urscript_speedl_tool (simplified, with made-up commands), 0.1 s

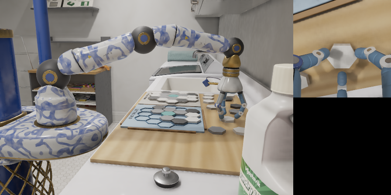R 314 289 903, 0 100 0, 83 0 55, 50, tips 0 -33 147, 29 17 147, -29 16 146. Base. Camera 328, 0 24 97, 100 0 0

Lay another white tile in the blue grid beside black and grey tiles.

speedl(in_tool([0.001, 0.001, 0.021, 0.00, 0.00, 0.00]), a=5)
rq_move(177)
set_thumb([0.000, 0.025, 0.000])
set_index([-0.026, -0.015, 0.000])
set_middle([0.021, -0.010, 0.000])
set_base([0.000, 0.000, 0.00])
